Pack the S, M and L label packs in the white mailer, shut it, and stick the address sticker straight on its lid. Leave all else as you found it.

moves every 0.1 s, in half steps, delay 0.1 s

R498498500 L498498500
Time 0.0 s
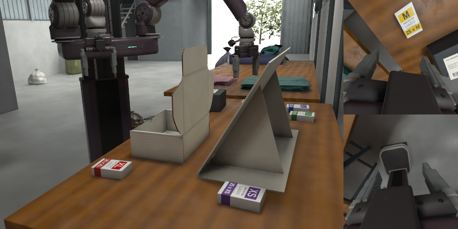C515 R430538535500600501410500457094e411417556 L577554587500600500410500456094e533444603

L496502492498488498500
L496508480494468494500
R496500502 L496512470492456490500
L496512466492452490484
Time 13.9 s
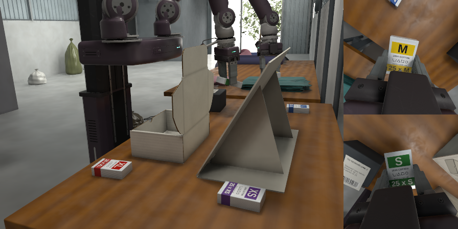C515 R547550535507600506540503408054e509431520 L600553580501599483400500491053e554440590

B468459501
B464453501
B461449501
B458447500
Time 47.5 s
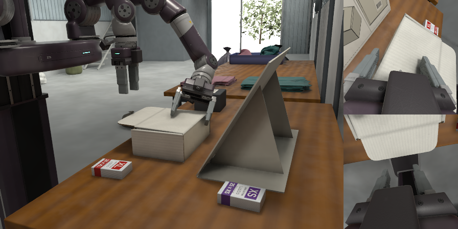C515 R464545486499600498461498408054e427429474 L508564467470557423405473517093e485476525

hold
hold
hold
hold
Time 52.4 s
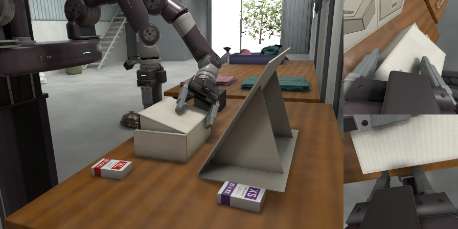C515 R480561486500600500461500408054e442446476 L511563463470557423417445492094e486477523

hold
hold
hold
hold
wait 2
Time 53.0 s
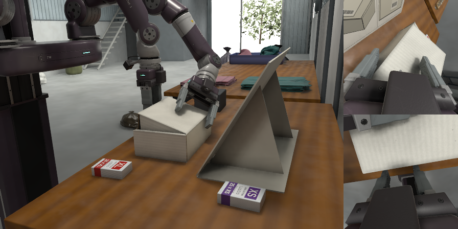C515 R480561486500600500461500408054e442446476 L511564463470557423417445492094e486477523

L496504502504504492500
L494508502508506486500
L494510502510508484500
L496510502510508484500
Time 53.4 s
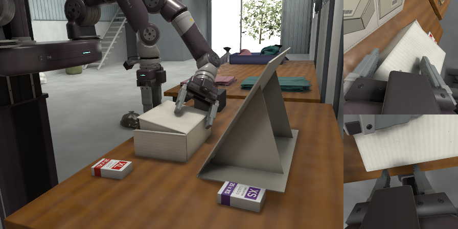C515 R480561486500600500461500408054e442446476 L510565464472562427413452493094e486475522

L496512502510506486500
L498514502512504486500
L498514500512504488500
L500512500512502490500
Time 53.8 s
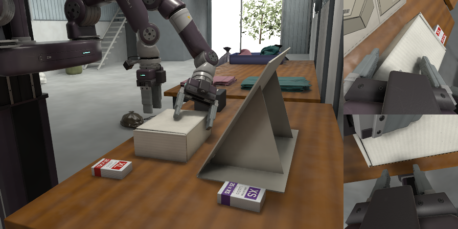C515 R480561486500600500461500408054e442446476 L510568464475570433408461493094e484473520

hold
L500508500504500496500
hold
hold
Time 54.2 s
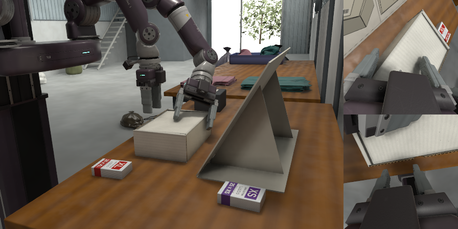C515 R480561486500600500461500408054e442446476 L510568464476572435408462492094e484472520

R498456498 L502462510
R498416492502500500473 L506416524500498496500
R500424458510500496500 L509388544496492498500
R499458418520500492460 L503396566492482504500
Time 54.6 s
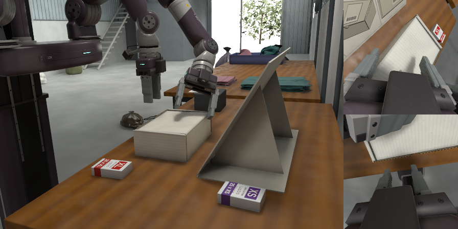C515 R480551484501600502461502408031e439440475 L512557468477572435408463491093e483464521

R503478394526500490473 L501432582484468512500
R505482390528500490500 L497472590476456518483
R505480394526500488500 L495496596472448520500
R503480396526498488500 L495500598472446520485
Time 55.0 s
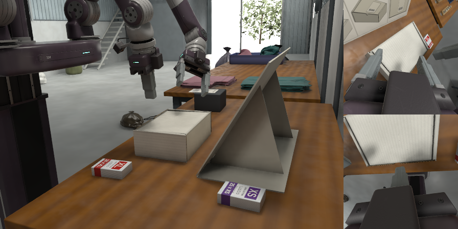C515 R481546463508597521462523410000e435435457 L512546485490561422416452473076e481451535

R501478396526498490500 L493502600472448518500
R501480402524500490500 L495502600472448518488
R501488438514500494500 L495504600472448518500
R500496478504500498500 L497504600472448518487
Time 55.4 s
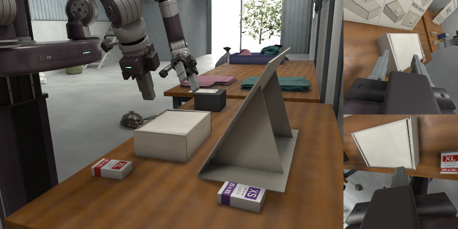C515 R483542442516591539465542416000e431437439 L511546506516545412439435455052e480454554

L497504604472448518500
L495504606472446520493
Re502498502 L495506606472446518500e465534578
R498500498 L495506604472446518500
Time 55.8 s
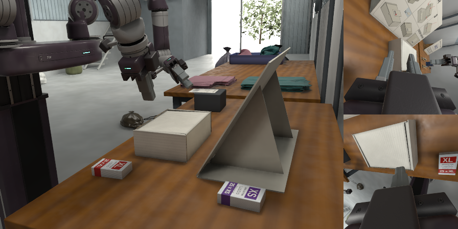C515 R483541441516591539465542416000e431438437 L510548528544532416468419452032e477460572

L495506606472446518500
L495506608472446518500
L495506610472446518500
L493508610472446518500
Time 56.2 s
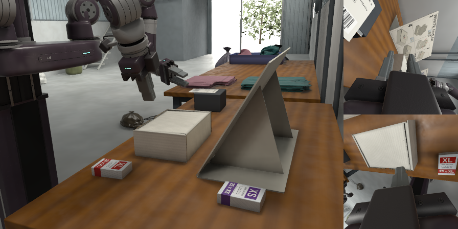C515 R483542441516591539465542416000e431438437 L509549551571524433497407462032e468466588

L493512610472446518500
L493522606474448518500
L503554582480458514500
L511584554486472510500
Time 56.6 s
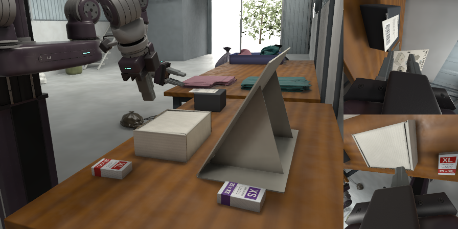C515 R483542441516591539465542416000e431438437 L508554573588525459520403484032e459469599

L508564528492484506500
hold
L498500500
R494498498
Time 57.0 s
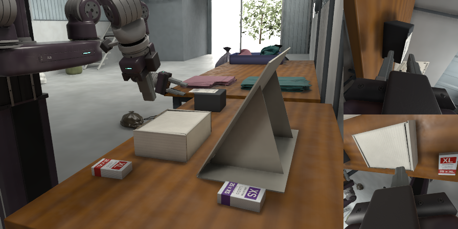C515 R483542441516591539465542416000e431438437 L510564579590526466524403491032e459481601

hold
hold
L504492494
L512486486
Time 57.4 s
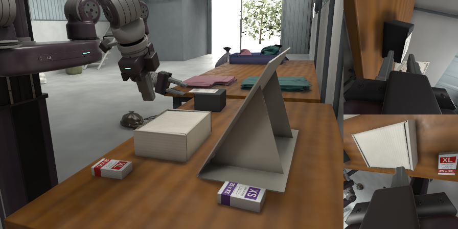C515 R483542441516591539465542416000e431438437 L510564578590526466525403491032e459480601

L526486480
L534492482
L522496490
L506498496
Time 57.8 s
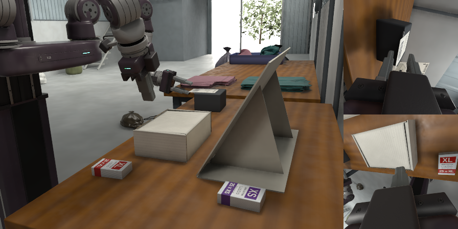C515 R483542441516591539465542416000e431438437 L516563575590526466525404491032e464479597

hold
L496496500500500498468
hold
hold
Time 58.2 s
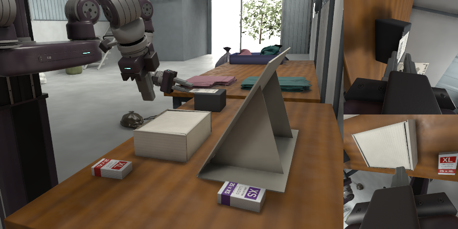C515 R483542441516591539465542416000e431438437 L516563575590526466524403491002e464479596

hold
hold
hold
L502476498
L506452496
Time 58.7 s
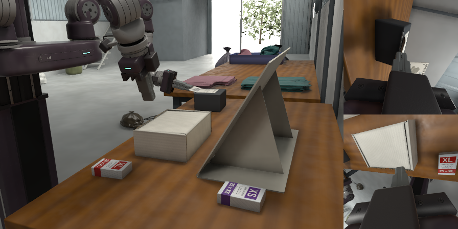C515 R483542441516591539465542416000e431438437 L516563575590525466524403491000e464479596

L512426494
L514412486
L499420456
L483440424500502500500
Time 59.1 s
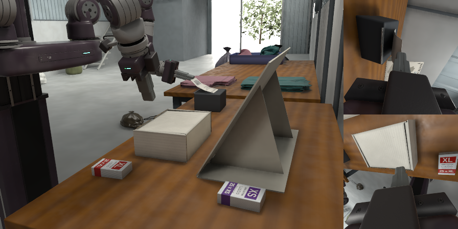C515 R483542441516591539465542416000e431438437 L519549573590526466524403491000e465465593

L479468424
L487490456
hold
hold
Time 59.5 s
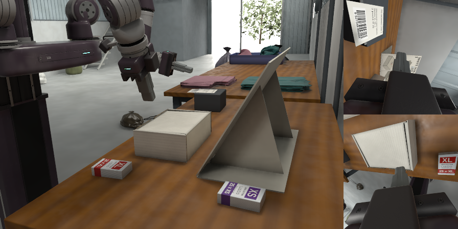C515 R483542441516591539465542416000e431438437 L516542561590527466525404490000e467458584

L496498502
hold
hold
L473524544500498500532
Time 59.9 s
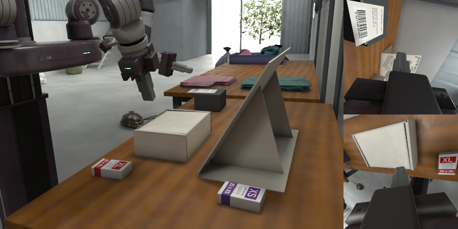C515 R483542441516591539465542416000e431438437 L516542561590526465525404491000e467458584

L453554585500496500500
L459588580500496498500
L481602548
L494572518
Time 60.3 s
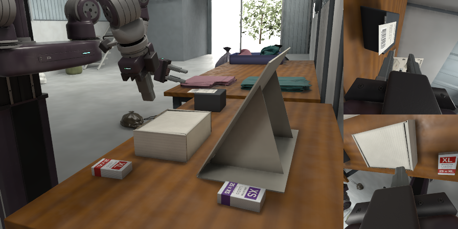C515 R483541441516591539465542416000e431438437 L509555574591525467524403492032e460475599

L498526502502498502500
hold
hold
hold
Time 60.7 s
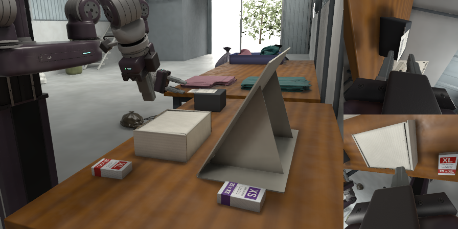C515 R483542441516591539465542416000e431438437 L509562576591526468524403491032e460478599

hold
L498500500
L498498500
hold
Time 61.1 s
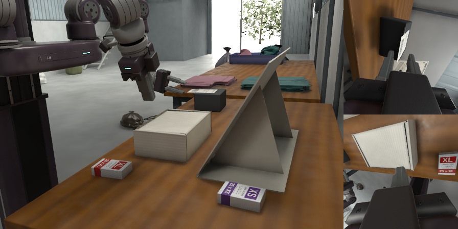C515 R483542441516591539465542416000e431438437 L509562576591526468524403491032e460478599

hold
L498498500
hold
L506502496
L520508492
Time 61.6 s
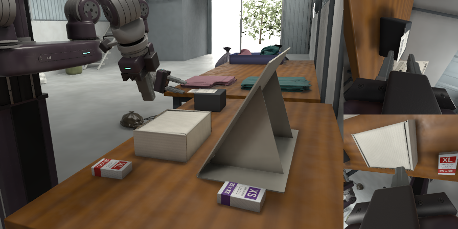C515 R483542441516591539465542416000e431438437 L509562576591526468524403491032e460478599

L532508488
L538502486
L530498488
L514496494
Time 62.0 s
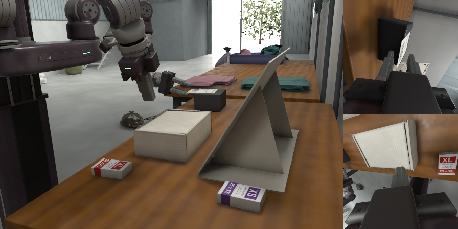C515 R483542441516591539465542416000e431438437 L516564574591526468524403491032e465480595

hold
hold
L496498500500500500468
hold
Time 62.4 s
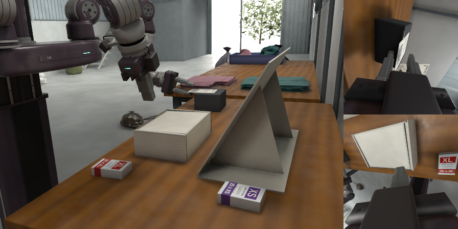C515 R483542441516591539465542416000e431438437 L518563573591526468524403491032e466479594

hold
hold
hold
hold
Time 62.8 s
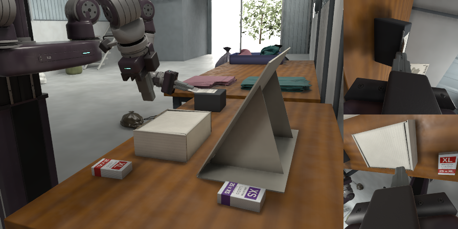C515 R483542441516591539465542416000e431438437 L518563573591526468524403491000e466479594

L500478498
L504454498
L510428494
L512414486
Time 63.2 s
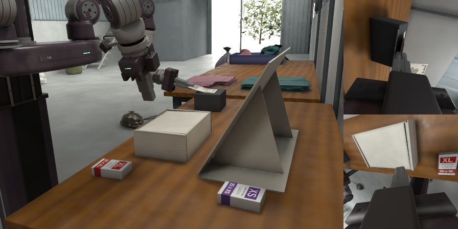C515 R483542441516591539465542416000e431438437 L519557573591526468525403491000e466471592

L499422456
L483442424
L471468396498502498500
L465492380
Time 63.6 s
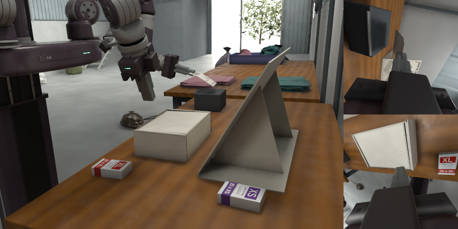C515 R483542441516591539465542416000e431438437 L518544565591527468525404491000e467459585

L463504372
L461506372500504498500
L459506372
L459506374
